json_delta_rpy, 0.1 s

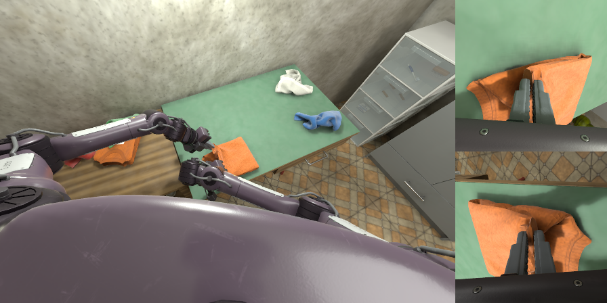R 359 73 62, 36 -41 -84, -48 69 -54, 7. L 477 152 64, 25 -49 -84, 47 -69 54, 4. Base. Head 10 62. Camera 118 14 729, 46 8 -88, 17 -99 0

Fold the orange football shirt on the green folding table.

{"right": {"position": {"x": -1.1, "y": 1.4, "z": -4.9}, "rotation": {"roll": -0.5, "pitch": -0.3, "yaw": 0.0}}, "left": {"position": {"x": -1.4, "y": 1.9, "z": -5.4}, "rotation": {"roll": -0.5, "pitch": -0.3, "yaw": 0.0}, "grip": 0.01}}
